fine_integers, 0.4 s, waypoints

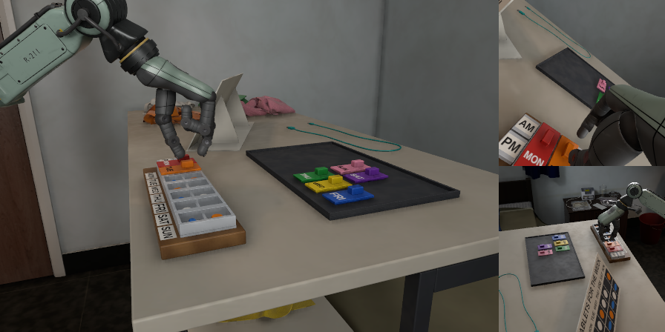R 478 -102 76, 0 0 -100, 100 9 0, 10, tips 19 37 148, 21 77 150, 8 54 77, -14 51 68. Base. Camera 448 -745 230, 20 94 -29, 98 -22 -3
47796,-10228,7617,21136,23210,6,978,1910,3656,14834,2069,7708,14996,792,5379,7738,-1381,5057,6819,0,0,0

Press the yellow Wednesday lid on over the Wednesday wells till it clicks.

60454,-14813,8664,20996,23414,-30,1511,1917,3140,14830,1985,8047,14994,797,4987,8705,-1375,4805,7931,0,0,1
